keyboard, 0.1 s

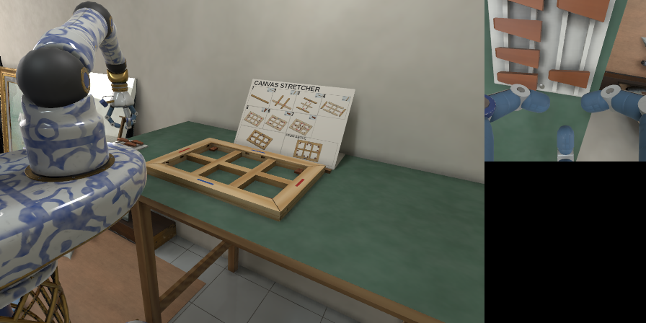R -468 337 1147, 2 100 -1, -61 2 79, 35, tips 0 -26 133, 22 13 133, -22 13 133. Base. Camera 404, 1 38 92, 100 -3 0

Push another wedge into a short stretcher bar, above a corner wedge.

> d1 f1 w2 e10
